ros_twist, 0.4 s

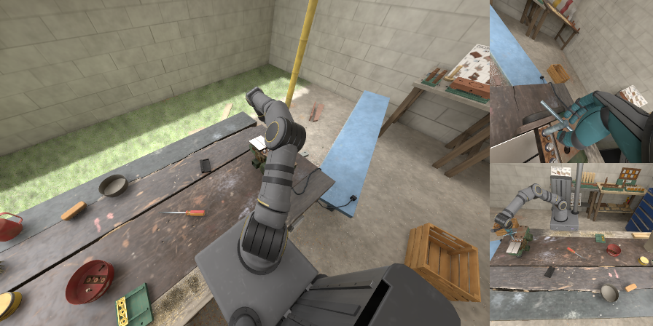R 377 -370 1016, 0 0 -100, -90 -43 0, 22, tips 13 22 104, 20 57 106, 5 56 105. Base. Head -38 52. Camera -1 111 1561, 49 -39 -78, -62 -78 0

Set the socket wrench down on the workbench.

twist: {linear: {x: 0.002, y: -0.003, z: -0.028}, angular: {x: 0.02, y: 0.06, z: 0.04}}
gripper: {position: 0.022}
thumb: {thumb_x: 0.000, thumb_y: -0.006, thumb_z: 0.003}
index: {index_x: 0.000, index_y: 0.000, index_z: 0.000}
middle: {middle_x: 0.000, middle_y: 0.005, middle_z: 0.002}
cmd_vel: {linear: {x: 0.000, y: 0.000}, angular: {z: 0.000}}
head: {pan: 0.00, tilt: 0.00}
